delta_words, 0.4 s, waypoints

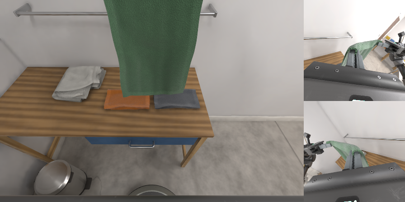R 115 55 423, -75 21 63, 67 24 71, 3. L -113 54 422, 74 22 63, 67 -24 -70, 3. Base. Head 0 52. Camera 1521, 0 79 61, 100 0 0

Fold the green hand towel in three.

R left 8 down 45 away 26 tipnear 4 cw 1 close 1 L left 8 down 45 away 28 tipnear 4 cw 1 close 2 B500500500
